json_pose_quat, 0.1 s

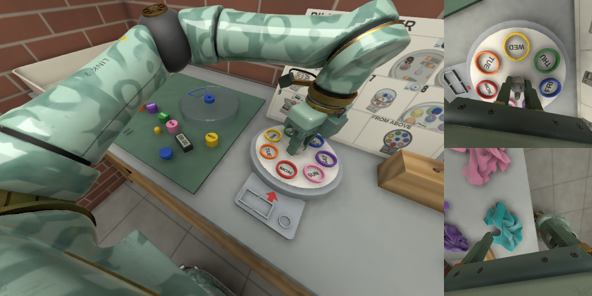R 360 -524 218, 0 0 -100, -100 -1 0, 110. L 531 8 56, 0 0 -100, 85 -52 0, 25. Base. Head 32 50. Camera 238 40 330, 54 34 -77, 53 -85 0
{"right": {"position": [0.360, -0.524, 0.218], "rotation": [0.002, -0.709, 0.705, 0.001], "gripper": 0.110}, "left": {"position": [0.531, 0.008, 0.056], "rotation": [0.002, -0.873, -0.489, 0.001], "gripper": 0.025}, "base": [0.000, 0.000, 0.000], "head": [0.557, 0.874]}

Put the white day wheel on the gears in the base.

{"right": {"position": [0.360, -0.523, 0.218]}, "left": {"position": [0.533, 0.008, 0.054], "rotation": [0.001, -0.872, -0.489, 0.000], "gripper": 0.000}}
